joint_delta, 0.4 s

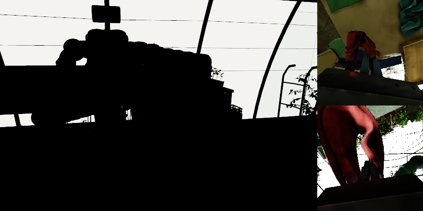R joints 29 25 -61 119 2 -21 36, 635 182 991, 53 85 0, -84 53 3, 6. L joints 79 45 -82 117 83 -94 -51, 677 142 1045, 0 0 -100, 84 -54 0, 7. Torso joints 754. Base. Camera 1862 -8 1282, -95 22 -23, 22 98 1

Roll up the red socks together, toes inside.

R456476548499595498613502 L505500504503507494502501 B500500500
